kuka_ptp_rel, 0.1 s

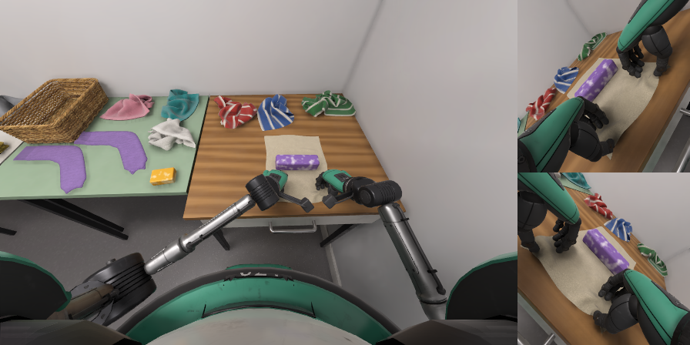R joints -17 23 -1 126 22 -64 -1, 385 -222 816, 4 1 -100, 97 25 4, 26, tips 15 26 124, 21 67 126, 4 68 125, -13 68 122, -28 70 109. L joints 17 13 -55 110 -4 -74 38, 381 -65 816, 3 -2 -100, -93 37 -4, 27, tips 15 -25 124, 21 -67 125, 4 -68 126, -13 -68 122, -28 -69 109. Torso joints 302. Base. Head 0 52. Camera 103 0 1346, 57 0 -82, 0 -100 0

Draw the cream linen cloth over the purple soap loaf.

R: GRIP(19.7)
R: SET_thumb({thumb_x -0.1, thumb_y 1.3, thumb_z 0.1})
R: SET_ring({ring_x 0.0, ring_y -2.7, ring_z 0.0})
R: SET_little({little_x 0.0, little_y -2.6, little_z 0.0})
L: GRIP(19.5)
L: SET_thumb({thumb_x 0.0, thumb_y -1.4, thumb_z 0.0})
L: SET_index({index_x 0.0, index_y 1.5, index_z 0.0})
L: SET_middle({middle_x 0.0, middle_y 1.0, middle_z 0.0})
L: SET_ring({ring_x 0.0, ring_y 1.5, ring_z 0.0})
L: SET_little({little_x 0.0, little_y 1.1, little_z 0.0})
